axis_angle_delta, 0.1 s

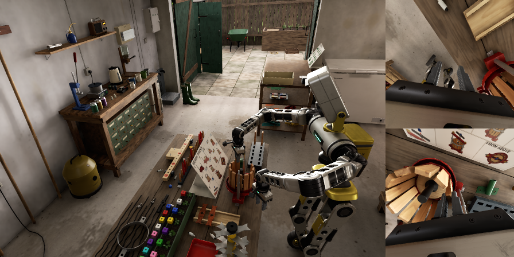R 507 -182 951, 1 0 -100, 24 -97 0, 11. L 421 169 914, -1 0 -100, 46 -89 0, 38. Base. Camera 676 1101 1966, 7 -86 -51, -100 -4 -7

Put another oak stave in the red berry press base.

right position: 0.0 0.0 -0.9; rotation: 0.55 -0.83 -0.05 0.2; gripper: 0.0
left position: 0.0 0.0 0.0; rotation: 0.89 -0.45 -0.07 0.1
